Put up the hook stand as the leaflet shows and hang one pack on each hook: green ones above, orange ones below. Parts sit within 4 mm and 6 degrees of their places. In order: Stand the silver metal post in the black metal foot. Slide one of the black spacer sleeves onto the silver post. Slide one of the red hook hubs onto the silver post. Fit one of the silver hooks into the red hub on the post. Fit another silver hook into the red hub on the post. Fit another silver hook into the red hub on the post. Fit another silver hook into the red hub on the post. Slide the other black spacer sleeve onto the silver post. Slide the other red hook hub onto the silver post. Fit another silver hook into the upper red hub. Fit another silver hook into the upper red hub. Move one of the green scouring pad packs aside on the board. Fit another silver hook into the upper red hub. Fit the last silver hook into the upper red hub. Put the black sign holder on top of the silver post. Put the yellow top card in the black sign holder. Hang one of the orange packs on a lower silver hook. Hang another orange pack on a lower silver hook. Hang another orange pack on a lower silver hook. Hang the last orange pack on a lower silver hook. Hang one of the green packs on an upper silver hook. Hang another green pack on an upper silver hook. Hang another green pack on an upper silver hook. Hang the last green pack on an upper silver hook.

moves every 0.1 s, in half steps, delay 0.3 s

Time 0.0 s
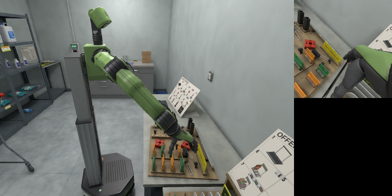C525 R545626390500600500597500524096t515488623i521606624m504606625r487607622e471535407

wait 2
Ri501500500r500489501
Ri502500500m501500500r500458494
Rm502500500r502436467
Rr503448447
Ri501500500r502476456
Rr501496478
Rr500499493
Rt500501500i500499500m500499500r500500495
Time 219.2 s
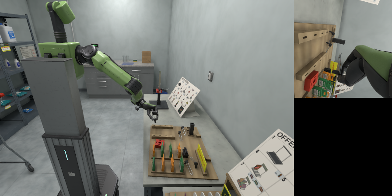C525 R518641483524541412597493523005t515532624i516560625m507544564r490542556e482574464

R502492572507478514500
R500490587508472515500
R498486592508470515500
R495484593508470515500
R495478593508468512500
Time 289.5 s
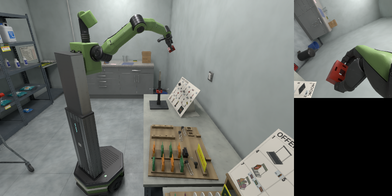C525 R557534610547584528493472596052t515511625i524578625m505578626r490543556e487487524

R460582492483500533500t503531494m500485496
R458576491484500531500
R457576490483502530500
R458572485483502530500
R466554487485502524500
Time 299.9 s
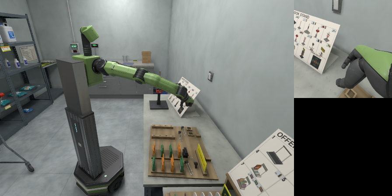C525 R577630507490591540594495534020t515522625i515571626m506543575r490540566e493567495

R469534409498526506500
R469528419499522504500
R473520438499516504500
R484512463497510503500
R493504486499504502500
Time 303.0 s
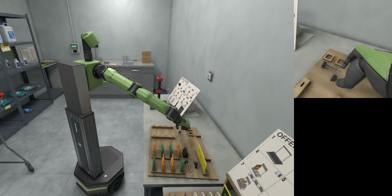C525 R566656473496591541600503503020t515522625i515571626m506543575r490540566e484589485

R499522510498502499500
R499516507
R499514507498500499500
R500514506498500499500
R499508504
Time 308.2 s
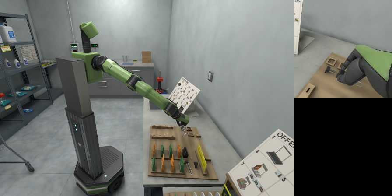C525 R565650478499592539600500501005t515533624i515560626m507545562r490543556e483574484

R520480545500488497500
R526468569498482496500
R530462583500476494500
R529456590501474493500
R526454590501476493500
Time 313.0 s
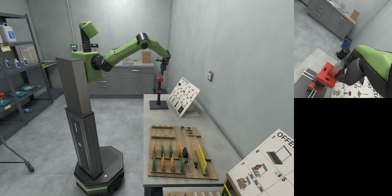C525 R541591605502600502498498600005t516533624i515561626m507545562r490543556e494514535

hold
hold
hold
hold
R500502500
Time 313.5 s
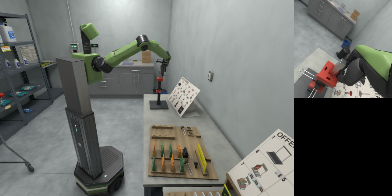C525 R541594605502600502498498600005t515532624i516560625m507545562r490543556e494516535

R500510500e500512500
R500518500e499522502
R500518500e499520502
Rt502515496
hold
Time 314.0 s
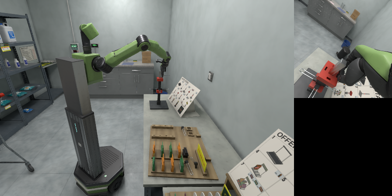C525 R541594604502600502498498600005t515532624i516560625m507545562r490543556e494517535

hold
hold
hold
Rt501510497i501491497
Rt500502499i500498499
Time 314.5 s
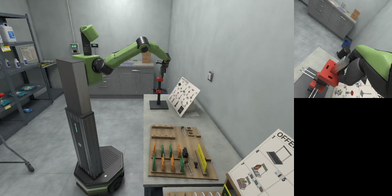C525 R541597605502600502498498600005t515532625i516560625m507545562r490543556e494519535

Rt500499500i500501500
Rt500497500i500502500
Rt500497500i500503500
Rt500495500i500505500m500500501r500500501
Rt500493500i499508500m500499505r500498505
Rm500500507r500499505
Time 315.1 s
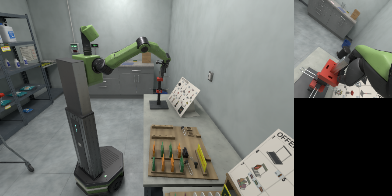C525 R541597604502600502498498600008t515530625i516562626m507545562r490543556e494519535

Rt500497500m499500507r500499505
Ri500501500m499500506r500499505
Rm500500502r500499505
Rm500500502r500499504
R500496500m500500502
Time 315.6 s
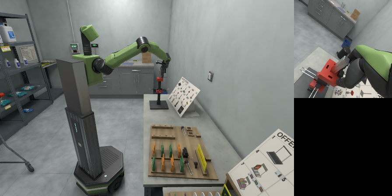C525 R541597604502600502498498600019t514523625i515570626m507544569r490542561e494519535

R500488500
R499478502502498501500m500500502
R499464502500498503500
R499456502500498503500m500500501
R499452502500498503500
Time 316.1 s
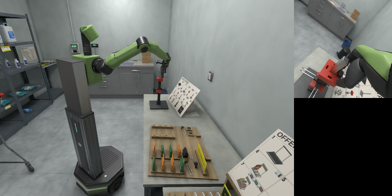C525 R541596604501600502498498600020t514523625i515571626m506544573r490540566e494519535

R500454500
R500464500502500501500
R500476500502500501500
hold
R498498499
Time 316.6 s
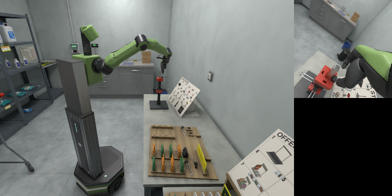C525 R541585605499600503496497600019t514523625i515571626m506544574r490540566e492516535

hold
R500500500
B502500499
B509500494
B521500487
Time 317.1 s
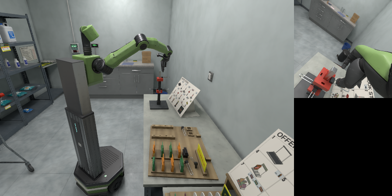C525 R541582605499600504496496600019t514523625i515571626m506544574r490540566e492515535

B534499479
B545499473
R506506505 B554499469
B560498464
B563498459
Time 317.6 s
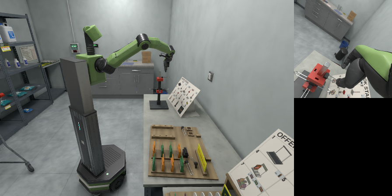C525 R550581604499600504501496600019t514523625i515571626m506544574r490540566e496515537

R501500498 B563498460
B559498463
B553498466
B544499472
B534499479
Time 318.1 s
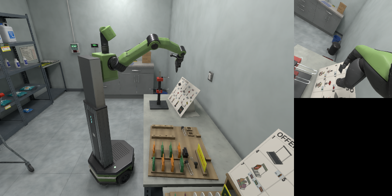C525 R577582604499600504515496599019t514523625i515571626m506544574r490540566e513515545

B521500487
R493496499 B508500495
hold
hold
R498498499
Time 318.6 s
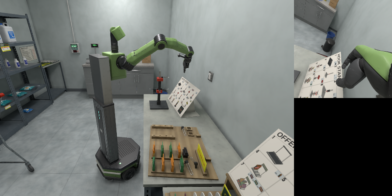C525 R593582603499600504523496597019t514523625i515571626m506544574r490540566e526515548

hold
hold
hold
hold
R511510478503508503500t501499500i500501500
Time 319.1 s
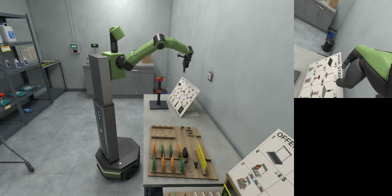C525 R593582602500600504523496597019t514523625i515571626m506544574r490540566e526515549

R529522453508516506500
R540534427511522509500
R543542411514526509500
R537546406512528510500
R529546407511528509500
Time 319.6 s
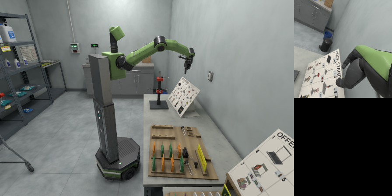C525 R596585595497600508531494595021t515522625i515572626m506544574r490540566e527518545

R522548411508526509500
R516552412508526509500
R514552412508526509500
R508554410508526509500
R502554408505526509500
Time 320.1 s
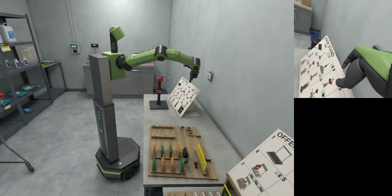C525 R604598571491597520554488583021t515522625i515572626m506544574r490540566e528533532

R496554405505524509500
R489554407505524509500
R485554406505524509500
R481552411504524508500
R477552413502524510500
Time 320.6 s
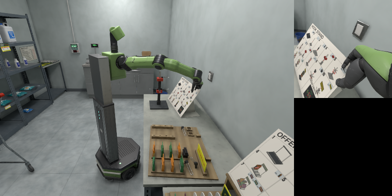C525 R604612545489595530574488567021t515522625i515572626m506544574r490540566e526547522

R471550416502522510500
R467548418502522510500
R463550417502522510500
R457552414502522510500
R452552418501522508500
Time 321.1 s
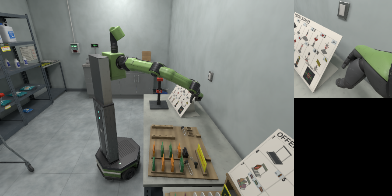C525 R597627522488592537587493548021t515522625i515572626m506544574r490540566e520559514

R451550422501522508500
R446550424501522508500
R444546427501522508500
R452534442499518507500
R468522460500512506500
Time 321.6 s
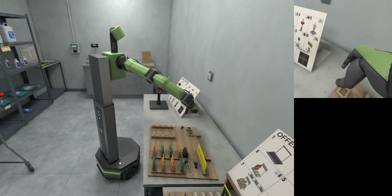C525 R585640499488590541596499529021t515522625i515572626m506544574r490540566e513570507

R484510482
hold
hold
R499500502
hold
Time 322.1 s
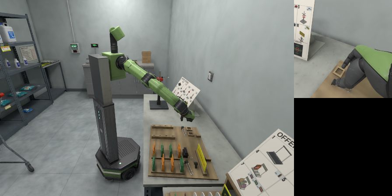C525 R576647488489589543598504517021t515522625i515572626m506544574r490540566e507576503

R500510500
R500524500e500520500
R500534500e500530500
R500530500e500526500
R500516500
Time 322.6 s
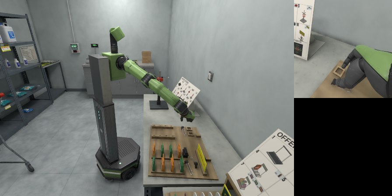C525 R575650488489590543598504518021t515522625i515572626m506544574r490540566e507578503

hold
hold
hold
hold
R503512503496502502500
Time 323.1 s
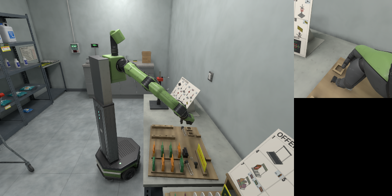C525 R576654488489590543598504517021t515522625i515572626m506544574r490540566e507582503

R505524507492504504500
R500534513493504502500
R494540516
R493540515498502499500
R495532512497502497500
R497524510
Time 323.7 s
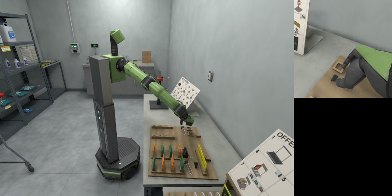C525 R576658489488591540599506515021t515522625i515572626m506544574r490540566e506582503

R498518509498502499500
R496516507
R498514506
R497508503
R499502502498500499500
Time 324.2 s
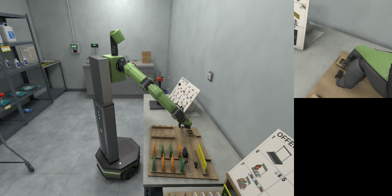C525 R575667493490592538599505513021t515522625i515572626m506544574r490540566e504584502

hold
hold
hold
hold
Rt500506500i500494500
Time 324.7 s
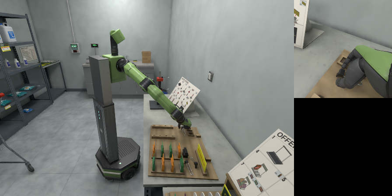C525 R574669493491592538599504513021t515522625i515572626m506544574r490540566e504584502

hold
Rt500506500i500494500
Rt500505500i500494500
Rt500505500i500494500
Ri500494500
Rt500505500i501494500
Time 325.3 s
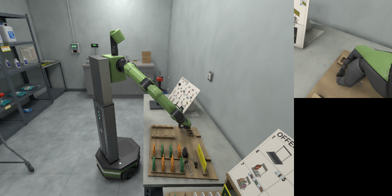C525 R574669493491592538599504513013t515527625i515566626m506544574r490540566e504584502

Rt500503499i501496499
R500500500t500509497i501491497m500500498r500500498
Rt501514495i502486494m500500497r500500497
Rt501515495i502486494
Rt501515495i502485495m500500497r500500497
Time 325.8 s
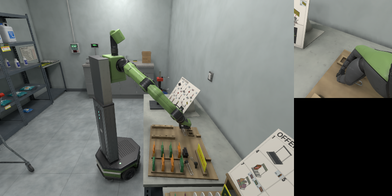C525 R574669493491592538599504513006t516531625i516561626m506544574r490540566e504584502

Rm500500497r500500497
Rm500500497
Rt501514496m500500497r500500497
hold
R500498500m500500497r500501497
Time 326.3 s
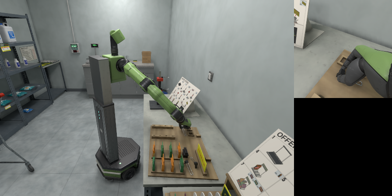C525 R574669493491592538599504513005t515533624i515560626m506544570r490540562e504584502

R500490500e500492500
R500474500m500500497r500501498e500476500
R499458502e500462500
R499448502m500501497r500501499e502454501
R499442502e504452501
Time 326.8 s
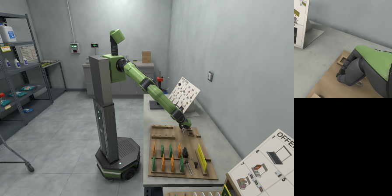C525 R574667493491592538599504513005t515532624i515560626m507544566r490541557e504582502

R499446502e502454501
R497452503e500456500
R496458502e498458499
R496468502e496462499
hold
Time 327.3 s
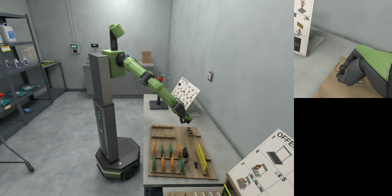C525 R575655493490592538599505514005t515532624i515560626m507545563r490542556e504571502

R499496502
hold
R503498500
hold
R497500503500500500500
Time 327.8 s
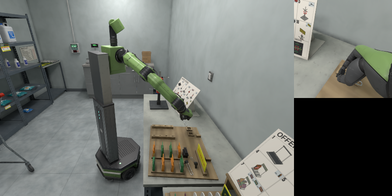C525 R574648493491592538599505513005t515532624i515560626m507545563r490542556e504564502

R493510520500494500500
R485526542500486500500
R476538563499480502500
R466542578499476502500
R456542586500472500500
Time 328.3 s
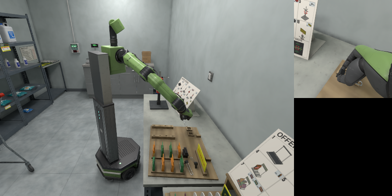C525 R574649495490592538599505515005t515532624i515560626m507545563r490542556e504564502

R451542589501472498500
R450536588503474500500
R449528583503476500500
R459518565501480498500
R470510545501486498500
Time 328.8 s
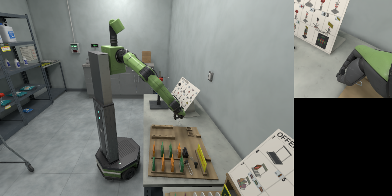C525 R564661516482592534593505537005t515532624i515560626m507545563r490542556e502564501

R484504523
R494500508502498501500
hold
hold
hold
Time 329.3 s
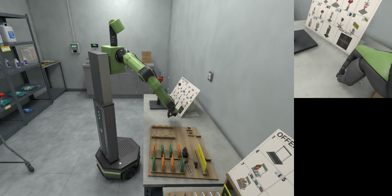C525 R554665531477592532586503551005t515532624i515560626m507545563r490542556e501564500

hold
R500502500
R500510500e500510500
R500518500e500518500
R500516500e500516500
hold
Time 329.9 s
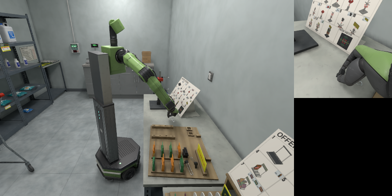C525 R554666531477592533586504551005t515532624i515560626m507545563r490542556e501565500

hold
hold
hold
hold
R500502500
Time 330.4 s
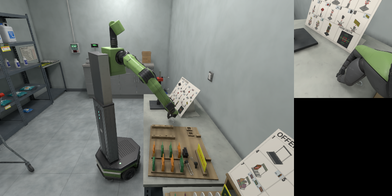C525 R554668531477592533586504551005t515532624i515560626m507545563r490542556e501567500

R499508502e500508500
R499514502e500514500
hold
hold
hold
R500500500
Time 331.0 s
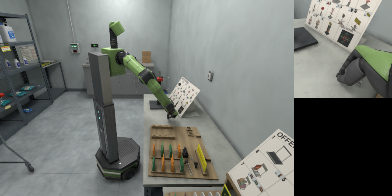C525 R554670531477592533586504551005t515532624i515560626m507545563r490542556e501569500

hold
Rt502513496i502486495r500501499
Rt501506498i501494498
Rt500499500i500501500r500499500
Rt500498500i500502500r500499501
Rt500497500i500503500
Rt500496500i500503500
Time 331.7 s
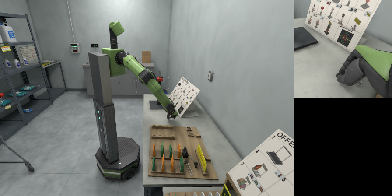C525 R554670531477592533586504551006t516532624i515561626m507545563r490543555e501569500

Rt500492500i500508500m500500502r500499503
Rt500494500m500499507r500499505
Rm500499505r500498506
Rm500500506r500499506
Rm500500505
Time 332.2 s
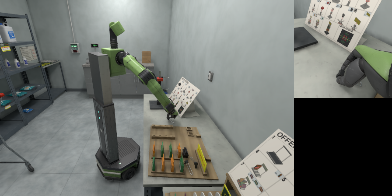C525 R554670531477592533586504551014t515527624i515565626m507545563r490542557e501569500

Rm500499505r500500503
Rm500500502
R504498495m500500502
R510494488498500499500
R516492477
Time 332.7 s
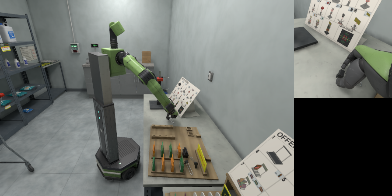C525 R554670531477592533586504551019t515523624i515571626m507544572r490540565e501569500

R520488470498502496500
R523488467498504496500
R522486464495504496500
R520488470495504496500
R516490477
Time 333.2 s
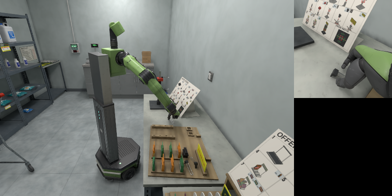C525 R558669526478592532586503551020t515523624i515571626m507544574r490540566e502569501

R510494488
R503496497
hold
R500500500
Rt500499500
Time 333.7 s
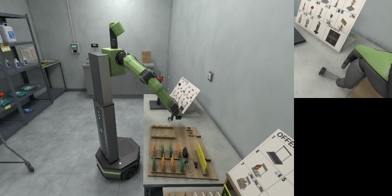C525 R562666519481593530588502548020t515523624i515571626m507544574r490540566e503569501

R497500497501500498500
R493498496507498498500
hold
R496498499
hold
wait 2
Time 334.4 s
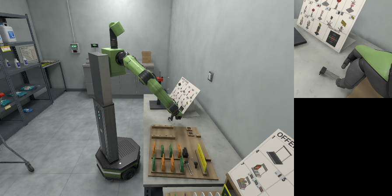C525 R562666519482593533587500549020t515522624i515571626m507544574r490540566e502570501

hold
hold
R500498503
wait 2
R494504510502500501500
R488508521
R481512529503498503500
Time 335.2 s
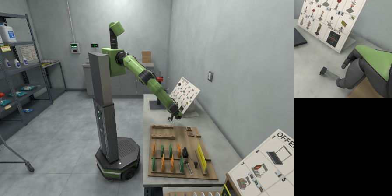C525 R562665519482593533587500549020t515522624i515571626m507544574r490540566e502570501

R477512533503496503500
R479510532
R484508528502498501500
R486506522
R490506515
